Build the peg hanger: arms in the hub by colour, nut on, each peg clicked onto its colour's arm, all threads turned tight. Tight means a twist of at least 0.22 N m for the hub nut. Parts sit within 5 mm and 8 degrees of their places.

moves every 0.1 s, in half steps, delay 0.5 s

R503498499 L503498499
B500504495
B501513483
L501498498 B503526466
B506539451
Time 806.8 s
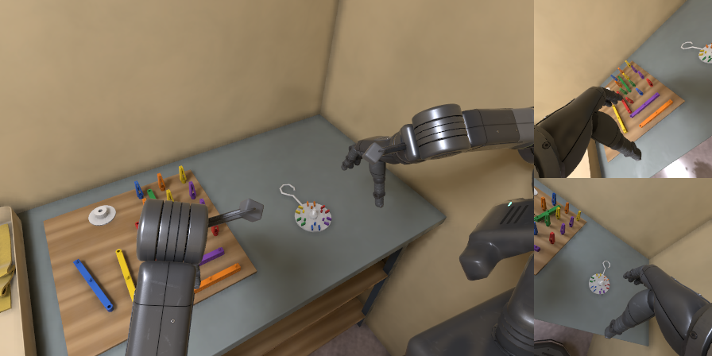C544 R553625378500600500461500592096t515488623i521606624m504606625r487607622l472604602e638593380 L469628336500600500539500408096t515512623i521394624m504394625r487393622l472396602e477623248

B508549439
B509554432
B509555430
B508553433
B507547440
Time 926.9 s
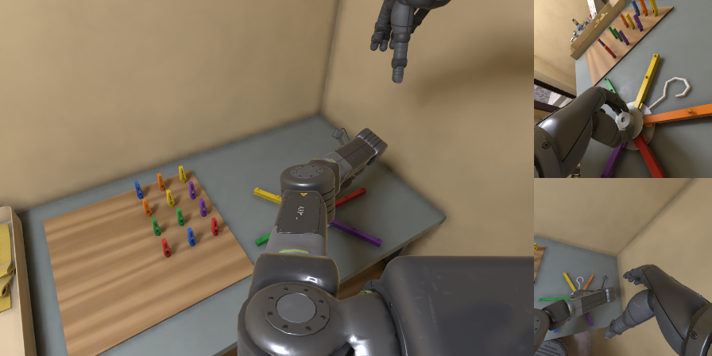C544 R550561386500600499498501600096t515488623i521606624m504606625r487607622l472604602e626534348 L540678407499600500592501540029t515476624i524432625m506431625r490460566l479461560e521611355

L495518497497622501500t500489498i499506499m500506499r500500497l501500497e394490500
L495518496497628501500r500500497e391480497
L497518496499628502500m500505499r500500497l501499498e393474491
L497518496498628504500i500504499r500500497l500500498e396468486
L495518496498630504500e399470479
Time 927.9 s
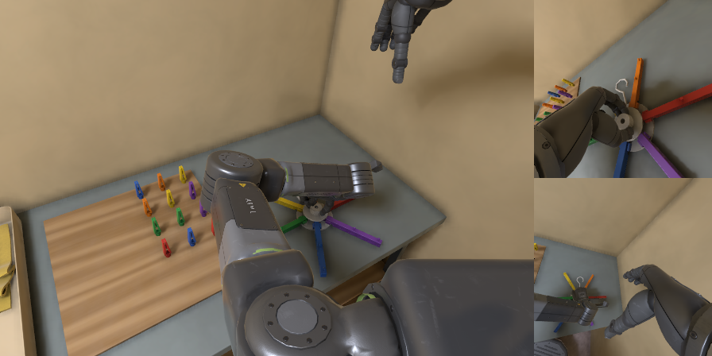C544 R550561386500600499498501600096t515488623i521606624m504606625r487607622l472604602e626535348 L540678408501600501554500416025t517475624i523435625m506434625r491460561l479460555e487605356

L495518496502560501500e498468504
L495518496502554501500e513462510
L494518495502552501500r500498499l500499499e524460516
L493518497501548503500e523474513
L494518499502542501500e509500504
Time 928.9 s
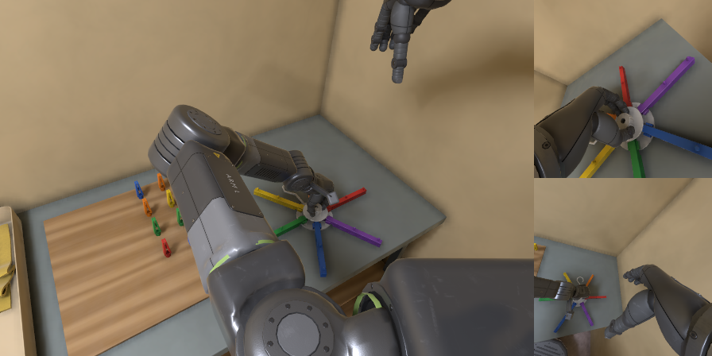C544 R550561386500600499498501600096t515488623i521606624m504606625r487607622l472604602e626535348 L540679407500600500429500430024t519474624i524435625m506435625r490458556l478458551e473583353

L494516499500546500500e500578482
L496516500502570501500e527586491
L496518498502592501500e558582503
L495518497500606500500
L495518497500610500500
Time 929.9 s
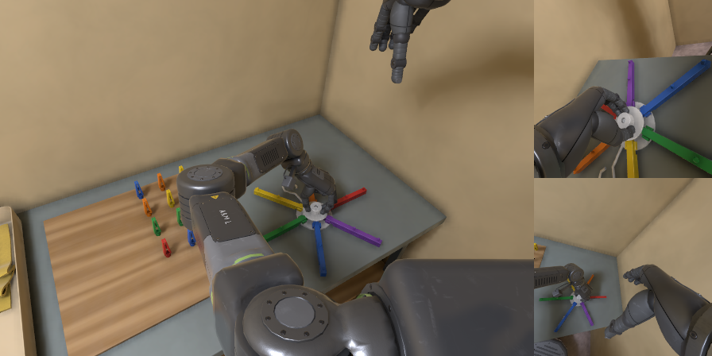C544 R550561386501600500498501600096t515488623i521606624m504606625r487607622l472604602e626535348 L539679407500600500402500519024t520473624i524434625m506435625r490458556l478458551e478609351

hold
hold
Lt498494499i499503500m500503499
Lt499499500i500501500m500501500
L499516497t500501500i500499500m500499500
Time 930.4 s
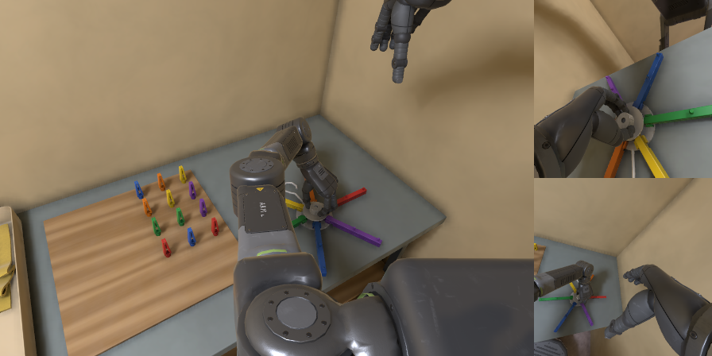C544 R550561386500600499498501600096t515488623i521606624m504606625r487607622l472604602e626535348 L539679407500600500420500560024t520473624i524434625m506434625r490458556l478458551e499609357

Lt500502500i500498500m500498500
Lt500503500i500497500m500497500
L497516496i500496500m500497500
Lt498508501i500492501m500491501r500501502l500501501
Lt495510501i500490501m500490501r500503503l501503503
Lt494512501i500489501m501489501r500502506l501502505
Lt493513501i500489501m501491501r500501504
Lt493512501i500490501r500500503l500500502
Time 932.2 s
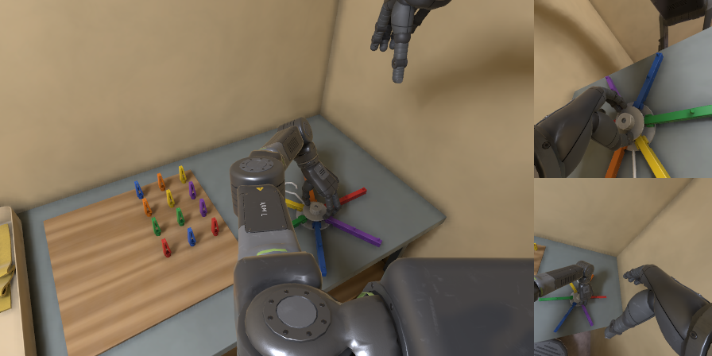C544 R550561386500600499498501600096t515488623i521606624m504606625r487607622l472604602e626535348 L540679407499600500420500560046t513481624i524421625m507419625r490460565l479461559e499609357

L501498498503402499500t500499500l500500501
L503496499501418498500t500497500
L504496497501428498500
L504498497501432498500e479456499
L504498497500438500500e494448508
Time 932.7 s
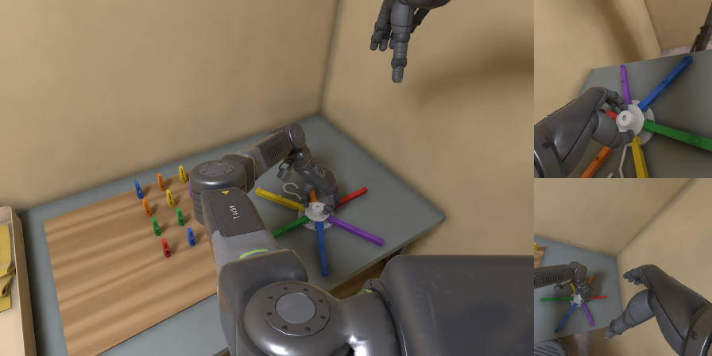C544 R550561386500600499498501600096t515488623i521606624m504606625r487607622l472604602e626534348 L539678408499600500402499517042t515482624i524425625m506425625r490460565l479461558e479609352

L504496497500442500500
L502498496500444500500
L502500496500442500500
L501498498500430500500
L502498501500414500500e516542499
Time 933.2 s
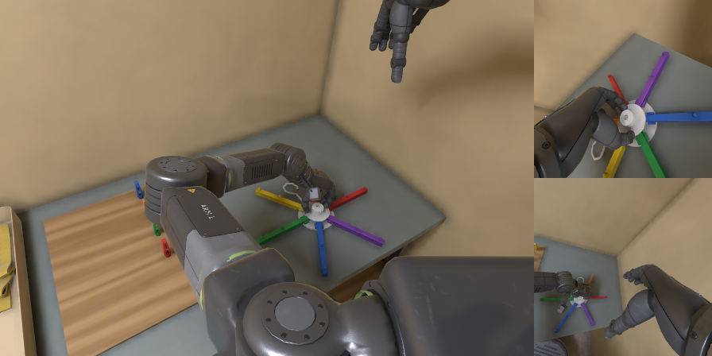C544 R550561386500600499498501600096t515488623i521606624m504606625r487607622l472604602e626534348 L539678408499600500413500450042t515482624i524424625m506424625r490460566l479461559e466601347

L504496502501400498500
L504496502503388499500e556544518
L502498501502378501500
L503498499501372503500e597542528
L503498499499374502500
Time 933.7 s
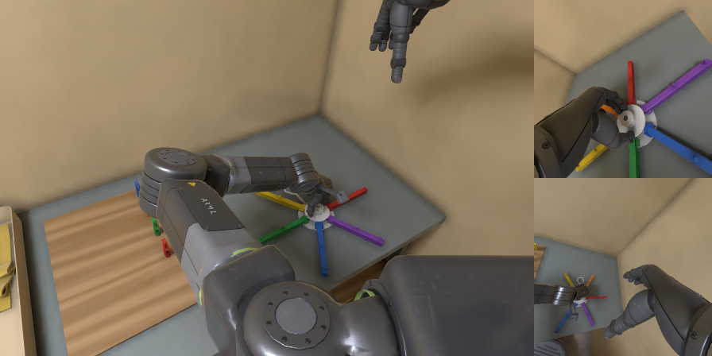C544 R550561386500600499498501600096t515488623i521606624m504606625r487607622l472604602e626534348 L539678407499600499447499415042t515482624i524424625m506424625r490460566l479461559e465599347

L504498497500372500500e615530524
L502500496500372500500
L502498496499372502500
L502500496497376501500
L502500496497384501500e615488506
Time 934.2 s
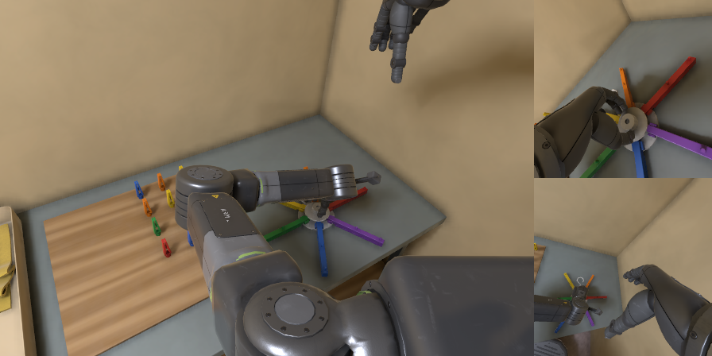C544 R550561386500600499498501600096t515488623i521606624m504606625r487607622l472604602e626534348 L539677408500600500536500407042t515482624i524424625m506424625r490460566l479461559e479610351

L500500496498392499500t500498500i500502500m500502500e606464510
L501496498500410500500t500492500i500507500m500508500e596452508
L500496500502428501500t500498500i500501500m500501500
L498500499502456501500t500492499i500503500m500503499r500500499l500500499
L497504496500480500500t500498500i500503500m500503500r500500501l501500500
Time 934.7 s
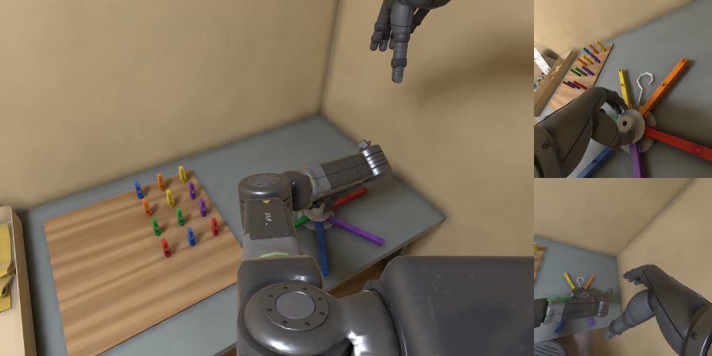C544 R550561386500600499498501600096t515488623i521606624m504606625r487607622l472604602e626534348 L540677408500600501599500484042t515482624i524424625m506424625r490460566l479461559e506617354

L495510496t500496500l500500501
L496514494t500502500i500504500m500504500r500500501l500500501
L495516496500514500500t500497500i500501500m500501500
L495518496500530500500t501489497i499504499m500504498r500500497l500500498
L495518496500554500500t502480495i499507498m500508497l501500497
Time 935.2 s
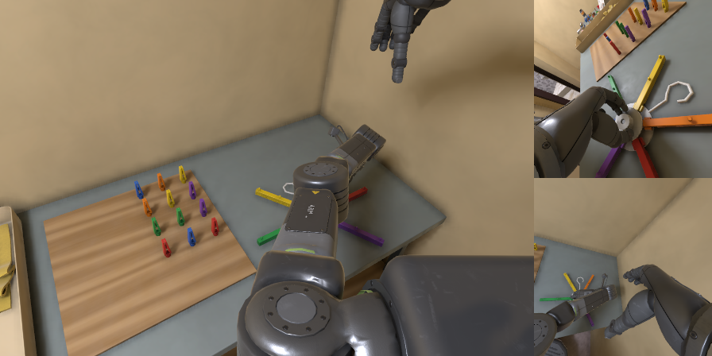C544 R551561387500600499498501600096t515488623i521606624m504606625r487607622l472604602e626534348 L540678408500600500586500551034t515477624i524428625m506428625r490460566l479461559e528609354

L494516495498574499500t501479494i499509498m500509497r500500497e406518511
L494516495497592501500r500500497l501499497e402508506
L494516495497606501500r500500497e400496506
L492516494499618502500r500500497l501500498e394488503
L491516496499626502500r500500497l500500498e387488495
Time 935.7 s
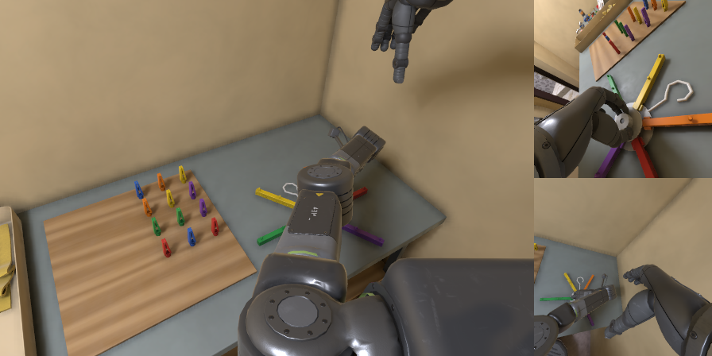C544 R551561386500600500498500600096t515488623i521606624m504606625r487607622l472604602e626534348 L540679408500600501589500546028t515475624i523432625m506432625r490460566l478461560e527610354

L489518495498628504500e389484487
L489520495498628504500r500499497l500500498e391480482
L489522495498630504500e395470479
L488524497498628504500l500499498e400472472
L486524496500628504500e414468472
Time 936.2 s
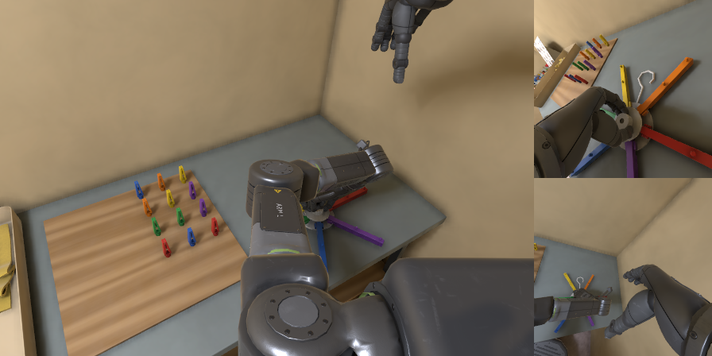C544 R551561386500600499498501600096t515488623i521606624m504606625r487607622l472604602e626535348 L541679408501600501596500472023t517473624i523436624m506433624r490460561l479460555e503610357

L486526496500628504500t499480494r499499499e432462476
L486526496500618504500e459454489
L487526498501588503500
L487526498501556503500r500499499l500499499
L489526499501536503500
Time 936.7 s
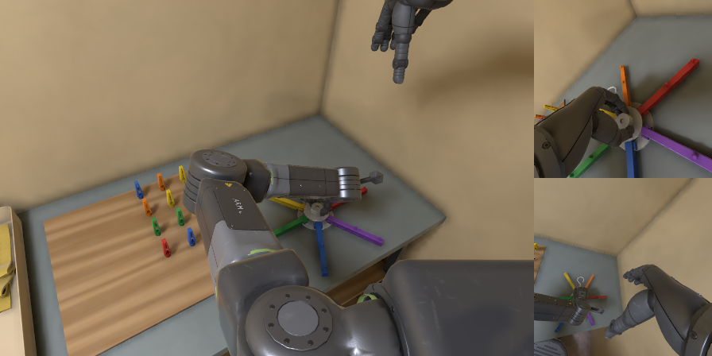C544 R551561386500600500498500600096t515488623i521606624m504606625r487607622l472604602e626535348 L541679408502600500524500403023t519473624i523436624m506434624r490459558l479460552e478603353

L490526498501532503500
L491526496499532502500
L491526496498534504500
L492526498500534504500e522486510
L492526498500534504500e495526496
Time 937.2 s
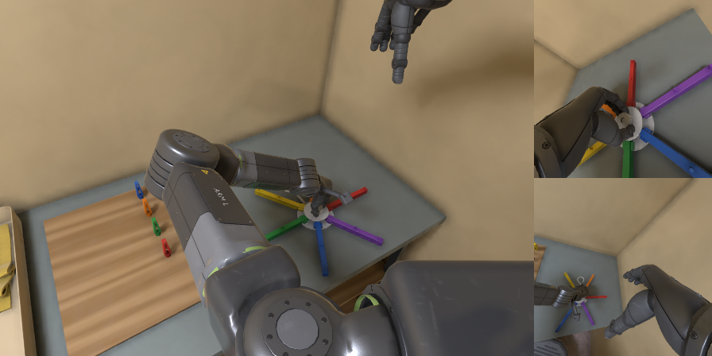C544 R550561386500600500498500600096t515488623i521606624m504606625r487607622l472604602e626535348 L540679408501600500445501416023t521472623i523435624m506434624r490458557l478459551e469591351

L493526497498540504500e468578478
L493524497498548504500e470600475
L492524494499554502500e478600472
L492524494499554502500e497588479
L493524492499556502500e513578486
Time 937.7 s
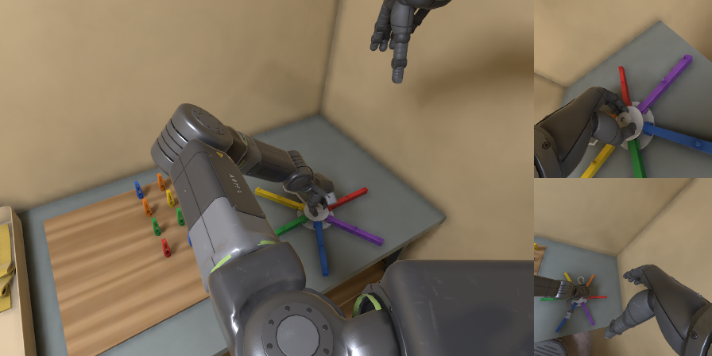C544 R550561386500600500498500600096t515488623i521606624m504606625r487607622l472604602e626535348 L540679408501600501426501433021t525470623i523434624m506435624r490458556l478458551e474583354

L493524492500562504500e532564498
L493524492500560504500e541544506
L493524492500542504500
L494524490498522504500
hold
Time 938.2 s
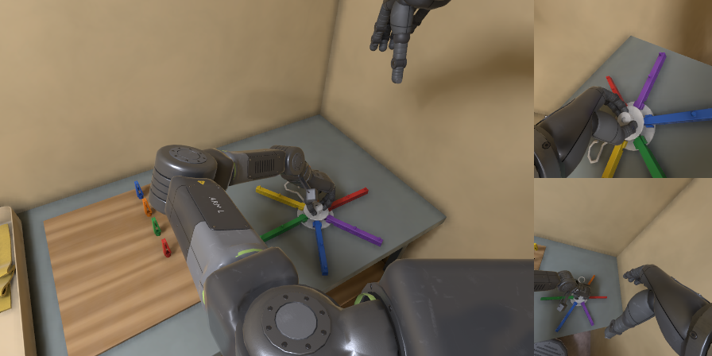C544 R550561386500600499498501600096t515488623i521606624m504606625r487607622l472604602e626535348 L540679408501600501407501463018t529468622i523434624m505435624r490458556l478458551e469600349

hold
L494520490t494489497i501507499r500499500
L495514491t495495499i501503499m500502499
L497504492t500501500i500499500m500499500r500501500
L499494493r500501500
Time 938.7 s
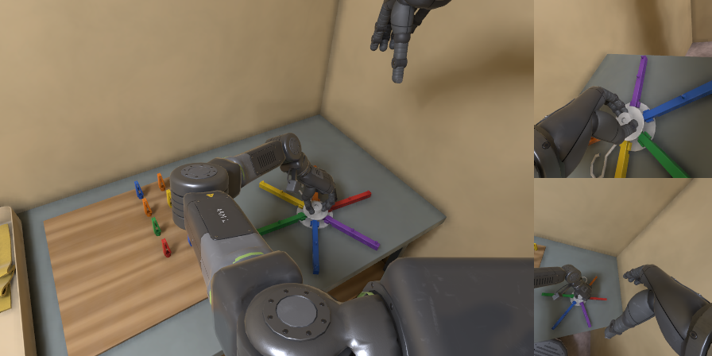C544 R550561386500600499498501600096t515488623i521606624m504606625r487607622l472604602e626534348 L540679409502600501400502497017t530467622i521434624m506436624r490458556l478458551e475608350

L499488493t499502500i500498500m500498500
L501486494t499502500i500497500m500498500
L500476496t499504500i500496500m500496500
L502464496t493510502i501493501m500493501r500500503l500502504
L501436498t489510502i502495501m500493501r500501503l500501503
L504416497t488508502r500501507l501502506e484454506
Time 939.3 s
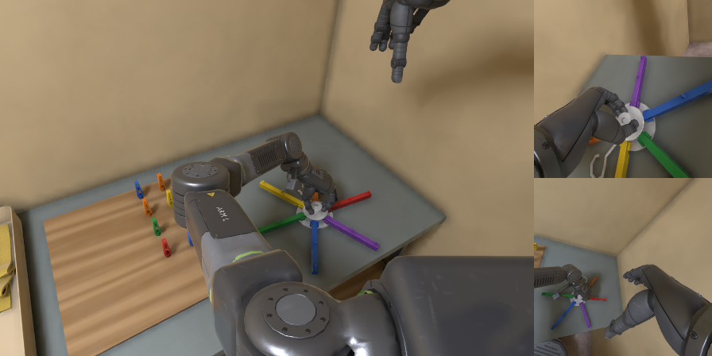C544 R550561387500600499498501600096t515488623i521606624m504606625r487607622l472604602e626534348 L540679409501600500400501499020t532468622i521433624m506434624r490458556l478458551e475608350

L501412498t491504501l501500503e484450506
L501428498t495502500i501499500l500500503
L502456496t497501500m500499500r500500502l500500502
L503478499r500500502
Lt499501500r500500502
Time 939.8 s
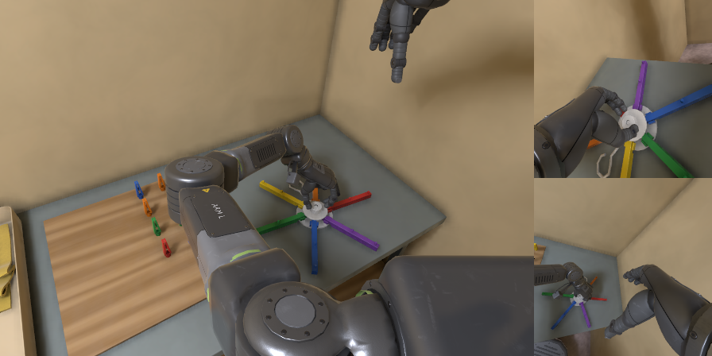C544 R550561386500600499498501600096t515488623i521606624m504606625r487607622l472604602e626534348 L540672408500600500400500500036t525477624i522426625m506427625r490459558l478460553e473604350

Ll500500501
hold
L502498496
Ll501501501
B500500496
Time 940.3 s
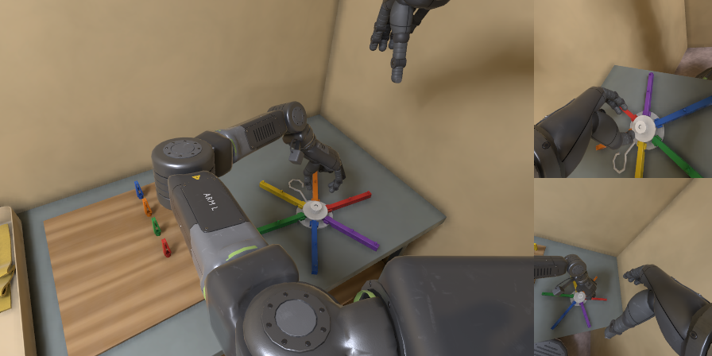C544 R550561386500600499498501600096t515488623i521606624m504606625r487607622l472604602e626534348 L540658408500600500400500500042t516481624i523425625m506424625r490459564l478460558e470596351

L501498498 B500501484
B499502466
B499503449
B499503438
B499504432
B499504431
B499504435
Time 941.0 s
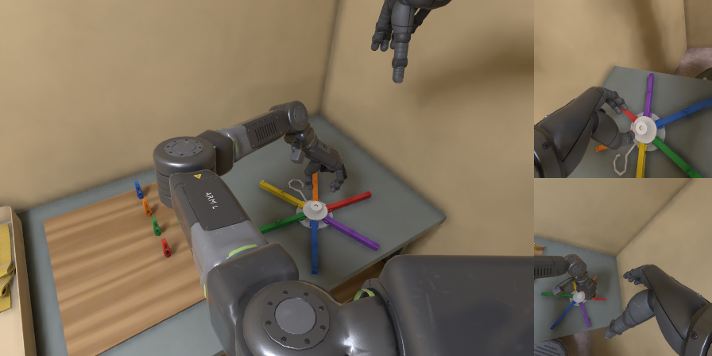C544 R551561386501600499498501600096t515488623i521606624m504606625r487607622l472604602e627534347 L540658408500600500400500501043t515482624i524425625m506424625r490459566l479461560e471596352

B499503446
B499502460
B500501477
hold
hold
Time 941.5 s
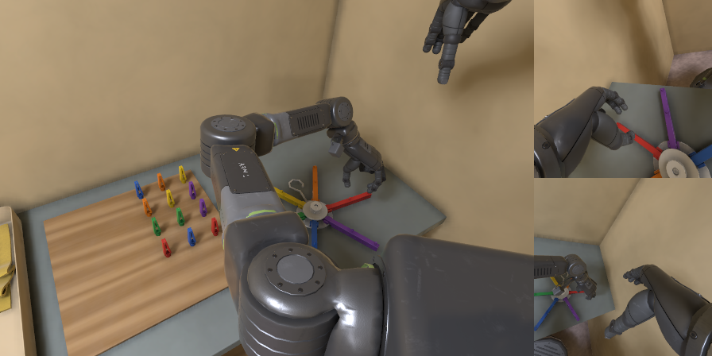C544 R574561386500600499521501598096t515488623i521606624m504606625r487607622l472604602e638534331 L568658410500600500403500523043t515482624i524425625m506424625r490459566l479461560e487596370

hold
hold
hold
hold
Lt500503501i500495502m500504498
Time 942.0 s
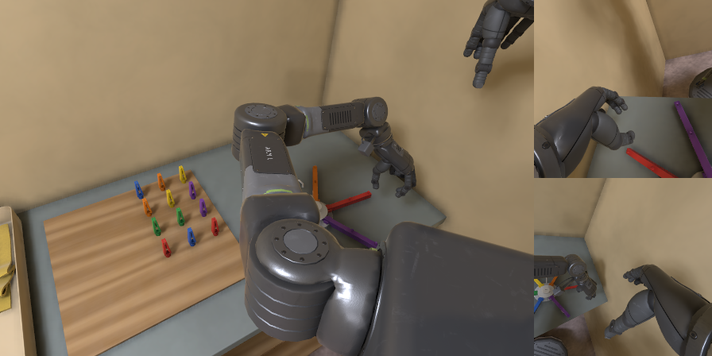C544 R586561384500600499533501594096t515488623i521606624m504606625r487607622l472604602e644534321 L584658408500600500406500535043t515482624i524425625m506424625r490459566l479461560e499596379

Lt499512502i497485502m499519487
Lt500522500i495476500m499527471
Lt500525498i494477497m500526457
Lt500519497i494485496m501512466
Lt500510498i498493498m501504480
Li498498499m501501492
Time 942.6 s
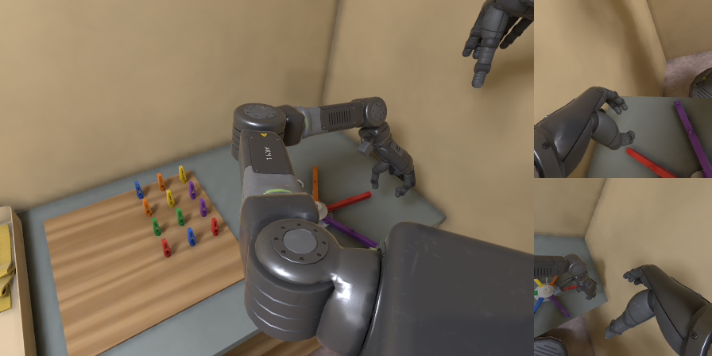C544 R586561384500600499533501594096t515488623i521606624m504606625r487607622l472604602e643534321 L584658408500600500406500535043t515483624i524423626m506425624r490459566l479461560e498596378

hold
Lt500498501i498508502
L494498499t500492501i499513501
L484498501500496500500t500488501i500517501
L455498505503492499500t500487501i500512500
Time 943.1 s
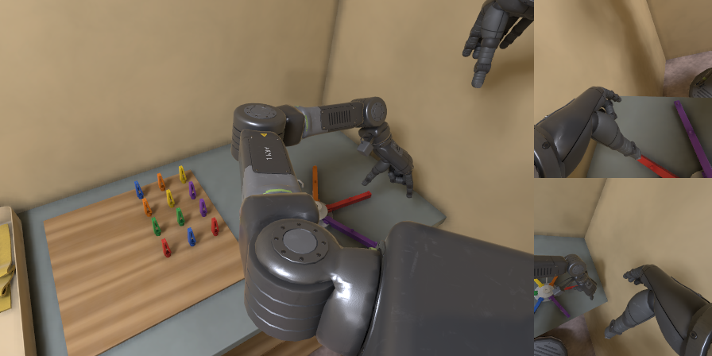C544 R586561384500600499533501594096t515488623i521606624m504606625r487607622l472604602e643534321 L584658408500600500406500535071t515512623i516395624m506455578r490459566l479461560e498596378

L426496511503486499500i500511500
L387498519505480498500i500513500e397492473
L363498523505474498500t500497498i500512500e383488462
L345498528507472499500t500492499i500512500e377488451
L340498528506470501500t500490500i500505500e385488443
